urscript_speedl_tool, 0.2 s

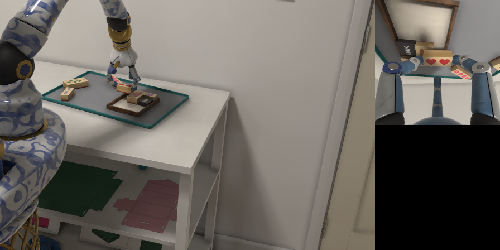R -163 704 1739, 10 95 29, -67 -15 72, 57, tips 0 -38 147, 33 20 147, -28 16 146. Base. Camera 1562, 3 44 90, 100 -7 0

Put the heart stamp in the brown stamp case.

speedl(in_tool([0.013, -0.143, -0.006, 0.06, -0.07, 0.33]), a=5)
rq_move(178)
set_thumb([0.000, 0.000, 0.000])
set_index([0.000, 0.000, 0.000])
set_middle([0.000, 0.000, 0.000])
set_base([0.000, 0.000, 0.00])
